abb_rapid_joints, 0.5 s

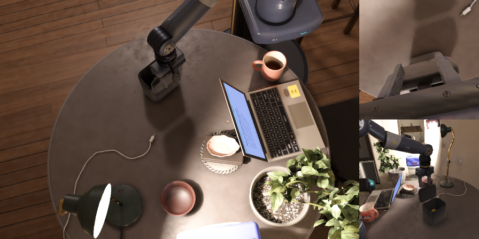R joints 64 42 66 5 72 -93, 304 -471 215, 7 4 -100, 45 -89 0, 56. Torso joints 464. Camera 942 -511 1450, -36 2 -93, 24 97 -7
MoveAbsJ [64.4,42.0,66.4,4.5,71.8,-92.6], vmax, fine, tool0;
g_MoveTo 56.2;
Set_torso [464.2];

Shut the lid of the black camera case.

MoveAbsJ [71.8,43.8,65.7,4.5,71.3,-100.0], vmax, fine, tool0;
